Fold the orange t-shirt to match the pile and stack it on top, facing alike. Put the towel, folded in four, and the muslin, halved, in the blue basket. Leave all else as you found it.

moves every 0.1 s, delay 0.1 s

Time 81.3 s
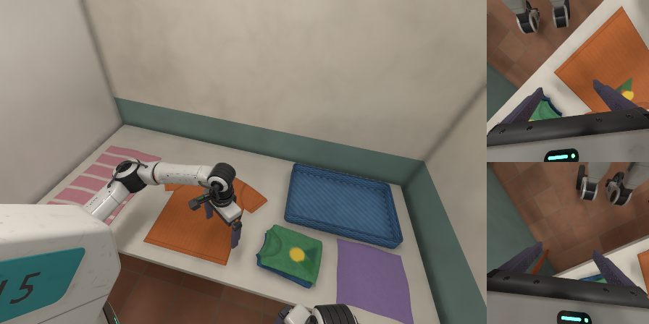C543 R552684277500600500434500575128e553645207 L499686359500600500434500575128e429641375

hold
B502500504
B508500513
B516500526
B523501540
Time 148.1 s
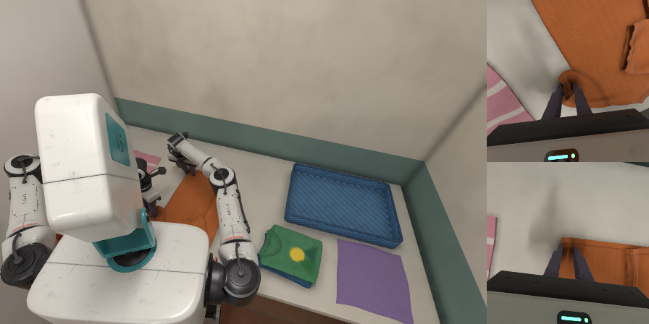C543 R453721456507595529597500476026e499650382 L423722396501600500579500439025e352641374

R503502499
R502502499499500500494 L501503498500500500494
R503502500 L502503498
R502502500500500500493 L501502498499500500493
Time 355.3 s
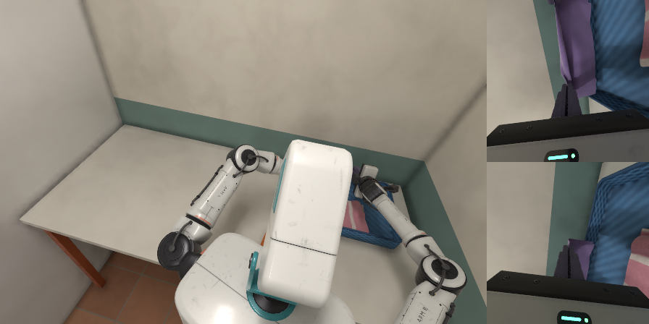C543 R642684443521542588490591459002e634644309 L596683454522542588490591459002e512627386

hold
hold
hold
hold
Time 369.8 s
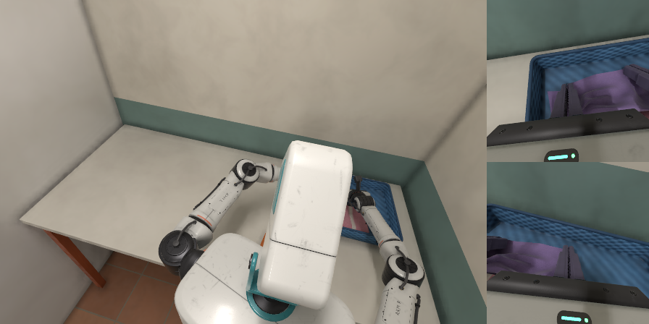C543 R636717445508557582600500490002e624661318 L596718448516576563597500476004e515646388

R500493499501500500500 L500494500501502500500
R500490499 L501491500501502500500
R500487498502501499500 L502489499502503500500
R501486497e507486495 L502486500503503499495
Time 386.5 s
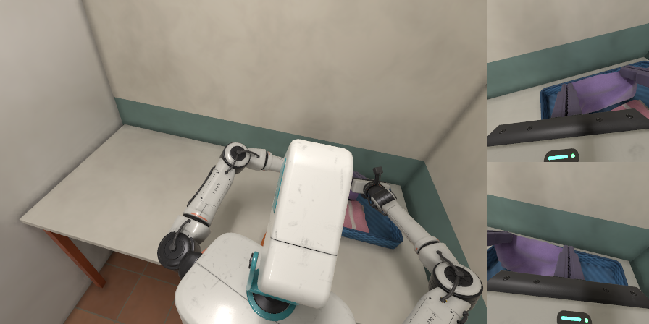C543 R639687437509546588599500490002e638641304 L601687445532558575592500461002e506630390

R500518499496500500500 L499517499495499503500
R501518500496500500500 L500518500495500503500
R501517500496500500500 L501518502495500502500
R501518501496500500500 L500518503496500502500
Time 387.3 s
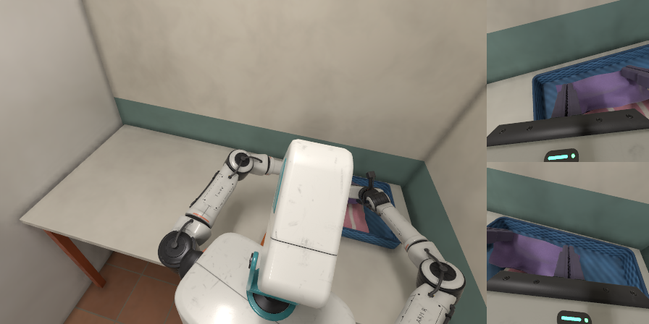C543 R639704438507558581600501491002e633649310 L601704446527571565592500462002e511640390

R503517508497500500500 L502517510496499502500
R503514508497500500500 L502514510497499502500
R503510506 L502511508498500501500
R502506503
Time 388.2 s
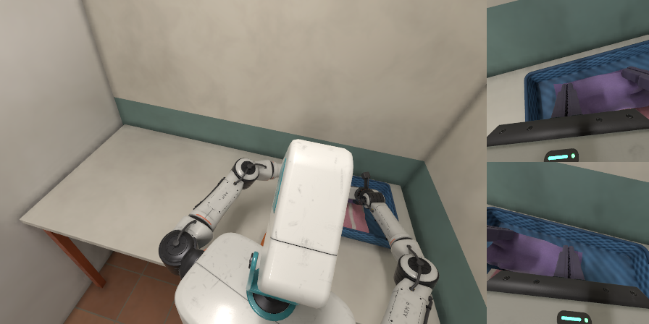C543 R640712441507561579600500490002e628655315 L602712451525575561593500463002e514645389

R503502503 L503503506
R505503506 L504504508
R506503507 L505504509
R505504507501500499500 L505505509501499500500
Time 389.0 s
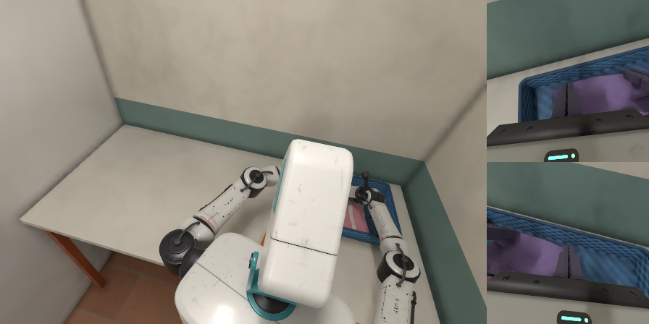C543 R643714446507560579600500491002e620661321 L605715456523576561593500464002e523652383

hold
hold
hold
R501500500 L499500499
R501501499500501500514 L499501498500500500515
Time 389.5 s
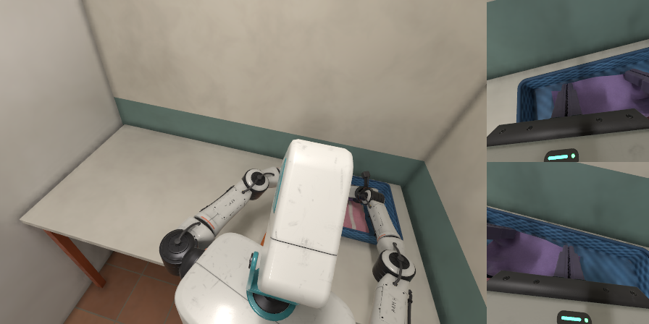C543 R643715446508560579600500491002e619662321 L605715457523575561594500465002e523652383

R501501499500501500507 L498500499500500500507
R503500499500501500514 L498500501500499500515
R503499499 L497499502
R502499499500501500522 L497500500500500500508
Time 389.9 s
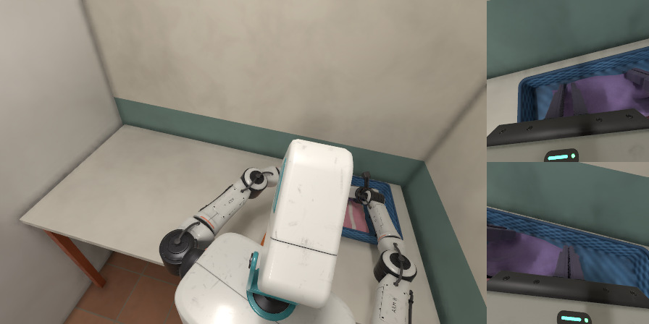C543 R644715446509560579599500489002e620661321 L604715457523575562594500465017e522651384

R503500499 L495499501
R504500499500501500508 L495499502500499500522
R503500499500501500500 L496500502
R504499499500501500500 L497500501
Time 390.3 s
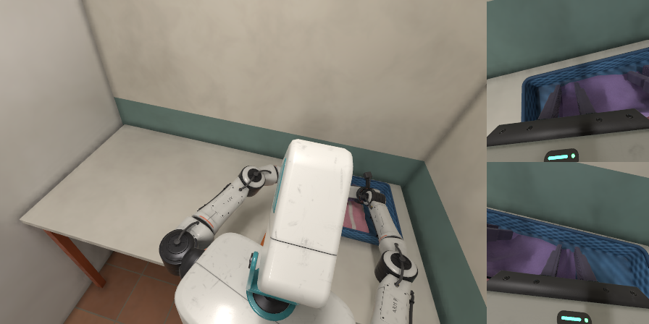C543 R646715445510560579599500488032e621661320 L602715457522575562594500466033e520650385

L497499501
R501499500 L497499501
R501500500
hold
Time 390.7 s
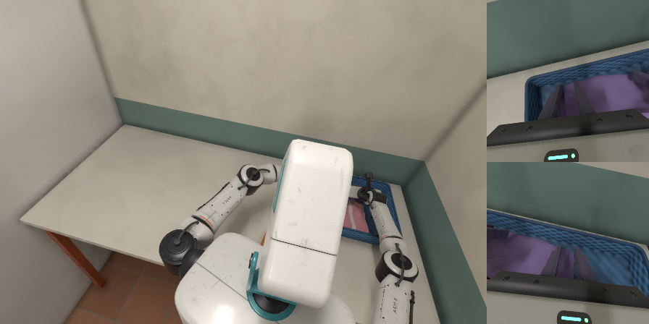C543 R647714445510560579599500487032e620661320 L601715458522575562594500466033e518650386

hold
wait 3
L501500499
hold
hold
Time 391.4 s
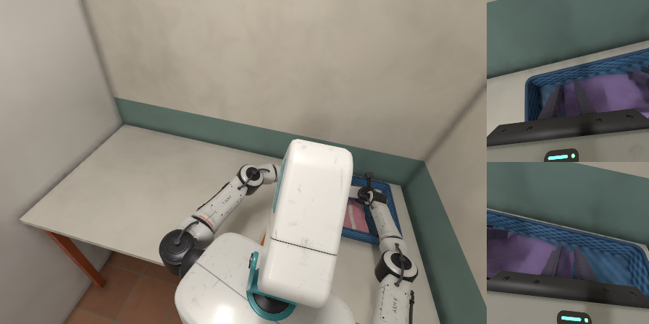C543 R647715445510560579599500487032e620661320 L601715457522575562594500466033e519650386

hold
R499494498 L499495498
R499489495499500500503 L498489496499500500503
R499484492497500501500 L497483494499500501500
R497481491496500501500 L496481492499501501504
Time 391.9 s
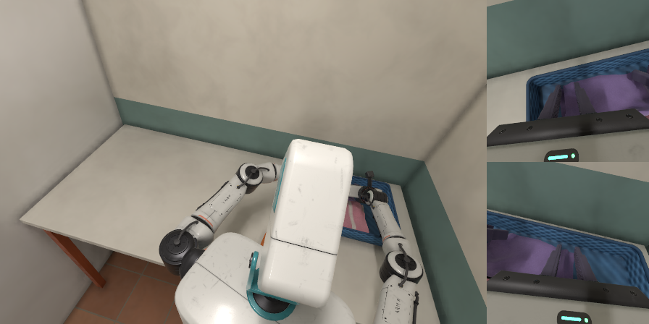C543 R647711444510561578599500487032e624657318 L601712456522576561594500466033e517647387

R497480490496500500500 L495481491498501501500
R497480488496500501507 L495480490498501501507e491482503
R497480486496500501500 L494480488498501501500
R496480484495500501507 L492480486497501501506
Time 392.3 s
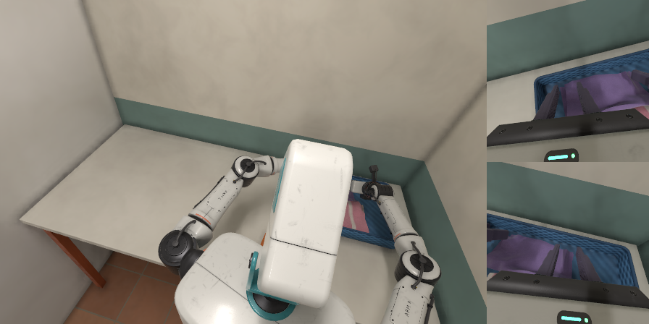C543 R646703439510566575599500487042e629648314 L599703452522577559593500464044e513639389

R494480482494500501500 L490479483496501501500
R494478479494501502507 L489478480496501502507
R494477476493501502500 L488477477496501502500
R493477474492500502507 L487476475496501502506
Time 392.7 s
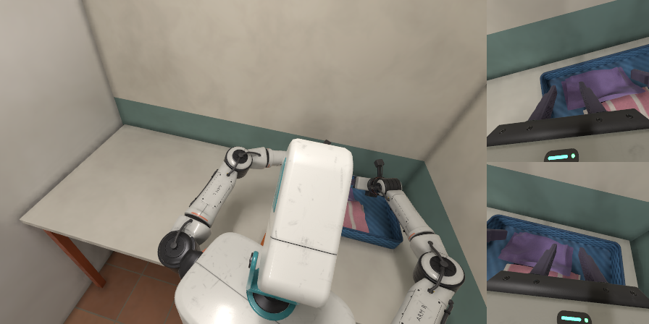C543 R644693430510572569599500486056e634638308 L595694444522581555593500463057e506632390

R492477473492500502500e504474486 L486476474495501502500
R493476473492501501507e502475487 L485477474495501503507
R493477472492501501500 L485478474495500503500
R493479473492501502506 L486478474495500502507
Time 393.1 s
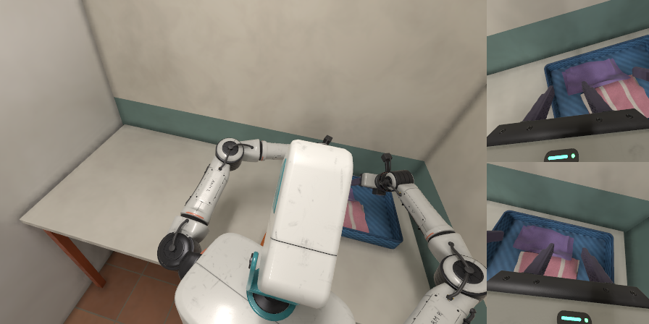C543 R641683418509579560599500484070e636628302 L589683432520585549592500461070e500624390

R493480475493501502500 L486479475496501502500
R493481477493501502507 L487481477496501502506
R494484479494501501500 L488484480496501502500
R495486482495501501507 L490486483496500502507e494488496
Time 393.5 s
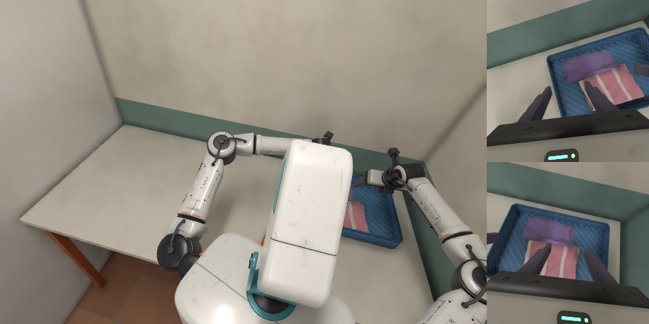C543 R639675408509585552599500483083e636623298 L584675422519587545592500460083e496620390

R496489486495501501500 L493490486497500502500
R498492490 L495492490
R499496495498500500500 L497496495
L499499499499500500500
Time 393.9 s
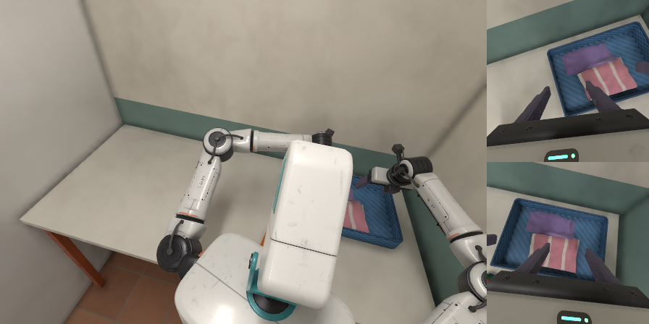C543 R637670402509588547598500482090e636620296 L581670416518589541592500460090e494616389

hold
hold
R498500496499500500504 L497499493499500501503
R496499491498500501507 L494498485498500501507
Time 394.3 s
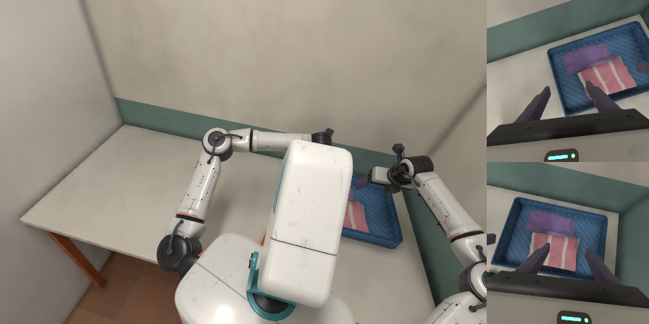C543 R637670401509588546598500482090e636619296 L580670415517590540592500460090e494616389

R495498486498501501500 L492497480497500501500
R494497484497501501511 L491497476496500502504
R494496481496501501500 L489497471495500502500
R492496479495500501504 L487497467495500502504
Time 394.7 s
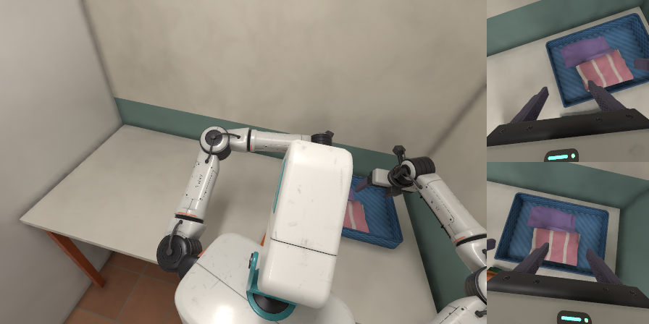C543 R635669395508590542598500481101e637617292 L577669405516592535592500460101e491614388

R491496477495500501500 L486496465495499503500
R491496476495501502504 L485496463494499503503
R492496475494501502500 L485496461493500503500
R491495474494501501503e500491489 L484496461493499503504
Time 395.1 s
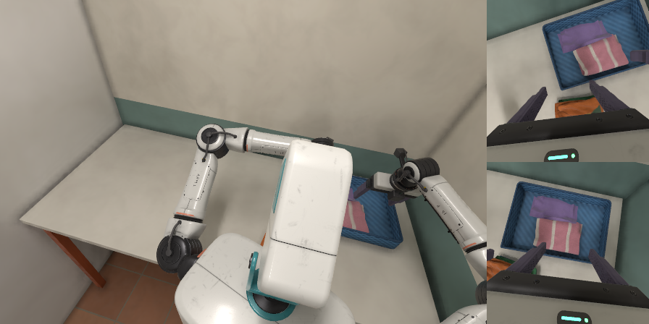C543 R632667385507593536598501480109e639615287 L571667389512595528592500461108e490611387

R490496474494501501500e500491488 L484495460493499503500
R490496474494501502504e500493489 L484495460494500504504
R491496475494501502500 L485496462494500504500
R491496476495501501504 L486496463494499503504
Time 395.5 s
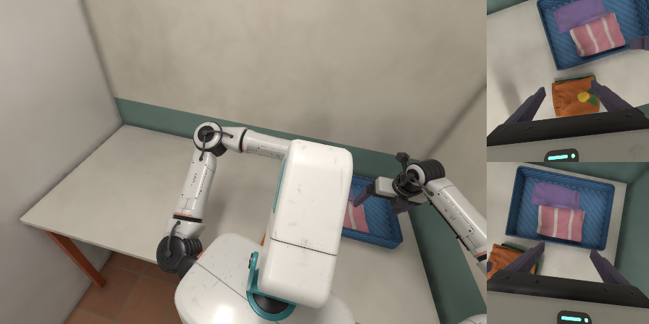C543 R628665373506596527598500478116e639612281 L565665372508598519592500461116e489608385

R492495478495501501500 L487496466494499503500
R492496480495500501504 L488496468494499503504e500493495
R493497483496500501500 L489497472495500502500
R494497485497501501504 L490498476496500502503
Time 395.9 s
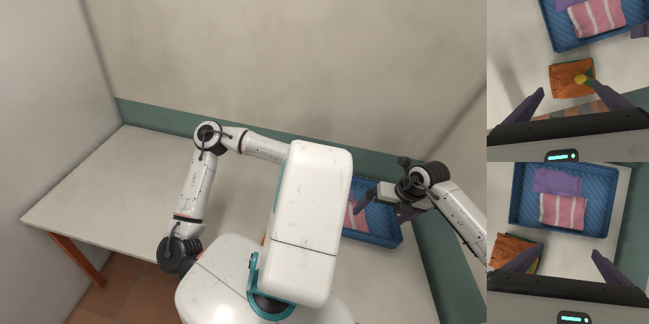C543 R625663364505598521597500477124e639610278 L560663358505599512593500463124e490606383

R496498488497501501500 L493498482497500502500
R497499492 L495498487497500501500
R499499495 L497499493
R500499498499500500500
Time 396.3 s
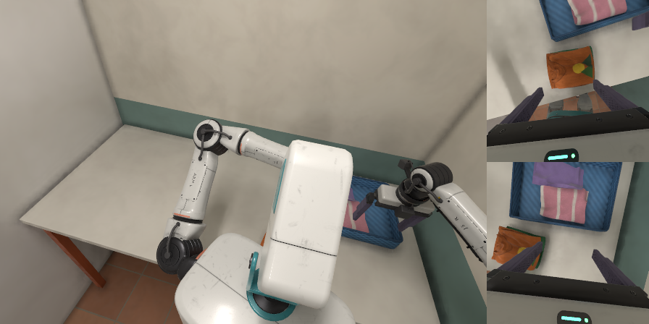C543 R623662359504598518597500476128e640610276 L557662349503600507593500463127e490605382

R500500500
hold
hold
hold
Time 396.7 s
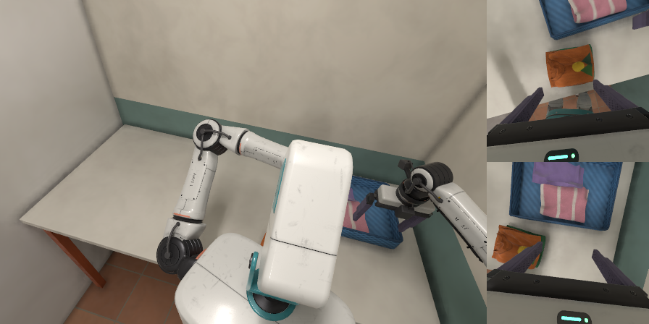C543 R623662359504598517597500476128e640610276 L556662349503600507593500463127e490605382

hold
hold
hold
hold
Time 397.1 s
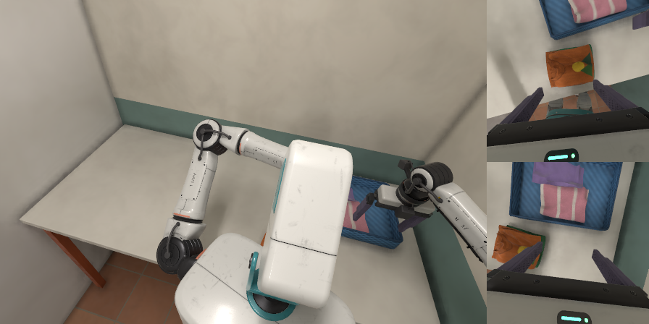C543 R623662359504598517597500476128e640610276 L556662349503600507593500463127e490605382

hold
hold
hold
hold
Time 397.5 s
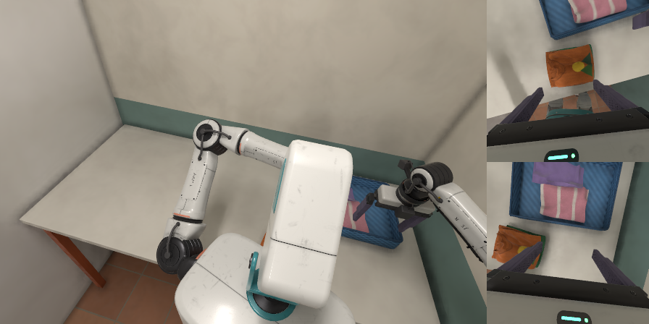C543 R623662359504598517597500476128e640610276 L556662349503600507593500463127e490605382

done
